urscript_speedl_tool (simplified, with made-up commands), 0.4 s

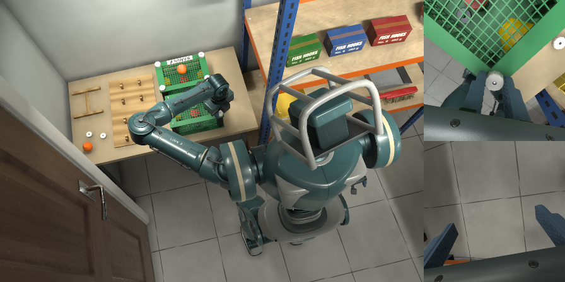R 589 1770 479, 31 92 -23, -93 24 -29, 110. L -37 1290 666, 0 100 0, 75 0 67, 24. Base. Camera 2205, -5 92 39, 100 5 0

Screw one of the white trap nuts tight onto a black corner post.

right: speedl(in_tool([0.000, 0.000, 0.000, 0.00, 0.00, 0.00]), a=5)
right: rq_move(0)
left: speedl(in_tool([0.001, 0.001, 0.000, 0.01, 0.00, 2.23]), a=5)
left: rq_move(206)
set_base([0.000, 0.000, 0.000])
